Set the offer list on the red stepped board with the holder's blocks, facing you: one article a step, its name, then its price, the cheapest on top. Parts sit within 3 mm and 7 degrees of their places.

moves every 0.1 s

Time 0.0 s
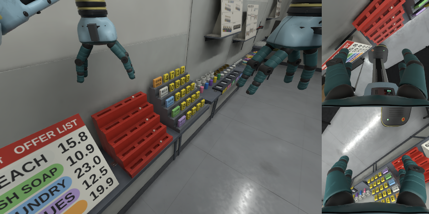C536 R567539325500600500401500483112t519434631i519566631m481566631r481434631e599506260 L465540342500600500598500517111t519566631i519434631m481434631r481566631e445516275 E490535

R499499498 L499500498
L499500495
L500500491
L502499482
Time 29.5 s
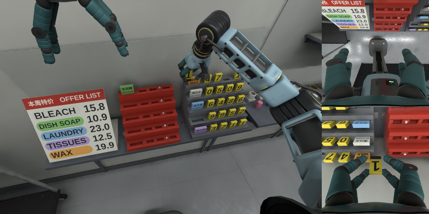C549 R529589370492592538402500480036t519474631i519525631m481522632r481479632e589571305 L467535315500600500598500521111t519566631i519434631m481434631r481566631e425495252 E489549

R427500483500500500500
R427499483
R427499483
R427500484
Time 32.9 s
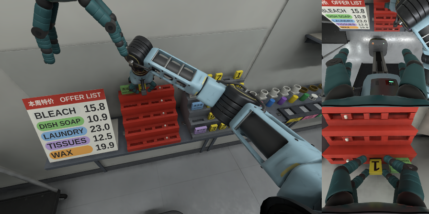C549 R482604367492592538402500480036t519474631i519526631m481522632r481479632e551573311 L467535315500600500598500521111t519566631i519434631m481434631r481566631e425495252 E489549

hold
hold
hold
hold
Rm500502500r500499500
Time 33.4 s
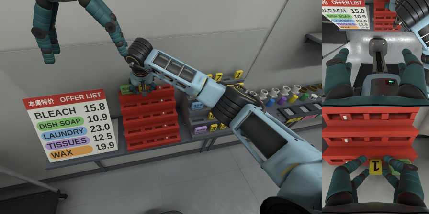C549 R482605368492592538402500480036t519474631i519526631m481522632r481479632e551573311 L467535315500600500598500521111t519566631i519434631m481434631r481566631e425495252 E489549

Rm500508500r500492500
Rm500510500r500490500
Rm500509500r500490500
Rm500502499r500497499
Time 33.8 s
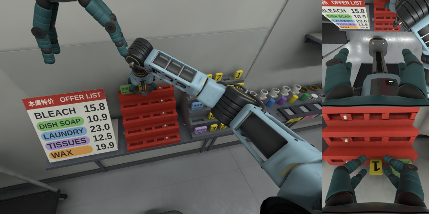C549 R482605367492592538402500480036t519474631i519526631m481529632r481470632e551573311 L467535315500600500598500521111t519566631i519434631m481434631r481566631e425495252 E489549

Rm500499499r500502499
Rm500496499r500504500
Rm500495500r500504500
Rm500498500
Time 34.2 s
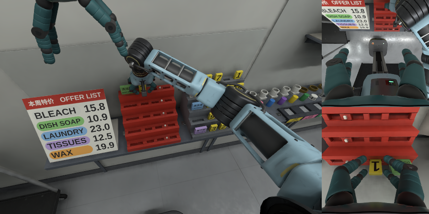C549 R482605367492592538402500480036t519474631i519526631m481526631r481473632e551573311 L467535315500600500598500521111t519566631i519434631m481434631r481566631e426495252 E489549

Rr500501500
Rm500501500
hold
Rm500501500
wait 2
R501492498
R502485496
R508476492
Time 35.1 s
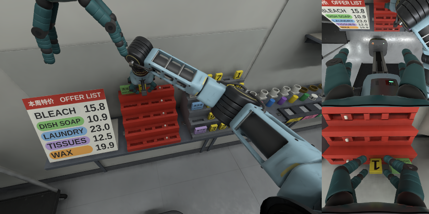C549 R482603367492592538402500480036t519474631i519526631m481527631r481474632e551572311 L467535315500600500598500521111t519566631i519434631m481434631r481566631e425495252 E489549

R517473489
R534479491
R550490495
R562500500
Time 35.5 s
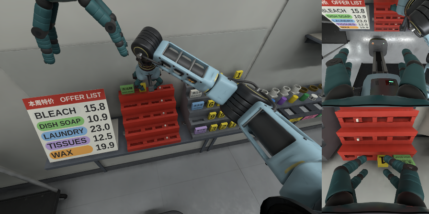C549 R490597365492592539402500480036t519474631i519526631m481527631r481474632e560572312 L467535315500600500598500521111t519566631i519434631m481434631r481566631e426495252 E489549

R569506503
R571508504e556514485
R572509504e555510482
R572509504
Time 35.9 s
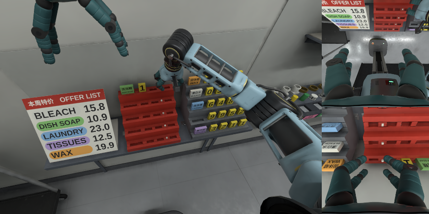C549 R512599366492592538402500479036t519474631i519526631m481527631r481474632e577576308 L467535315500600500598500521111t519566631i519434631m481434631r481566631e425495252 E489549

R572509504
R571508504
R571508504
R570508505
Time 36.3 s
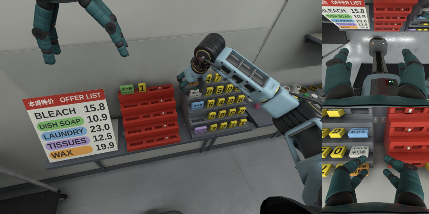C549 R535602368492592538402500479036t519474631i519526631m481527631r481474632e594576300 L467535315500600500598500521111t519566631i519434631m481434631r481566631e425495252 E489549

R567508504
R562509505
R554511505
R540516508
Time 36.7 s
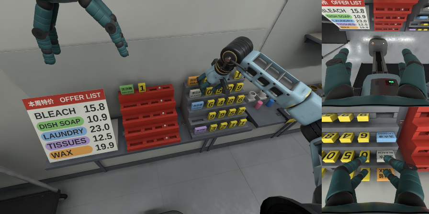C549 R555605370492592538402500479036t519474631i519526631m481527631r481474632e606574291 L467535315500600500598500521111t519566631i519434631m481434631r481566631e425496252 E489549

R525522509
R513525508
R505523505
R501518502
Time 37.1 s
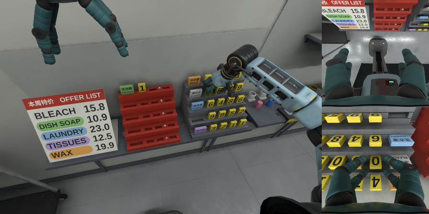C549 R562613373492592538402500479036t519474631i519526631m481527631r481474632e607575289 L467535315500600500598500521111t519566631i519434631m481434631r481566631e425496252 E489549

R499512500
hold
R499503498
Rr500499499
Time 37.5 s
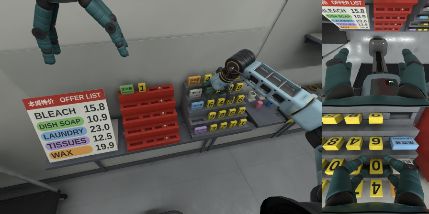C549 R562616374492592538402500480036t519474631i519526631m481527631r481474632e607576289 L467535315500600500598500521111t519566631i519434631m481434631r481566631e425495252 E489549

hold
hold
hold
hold
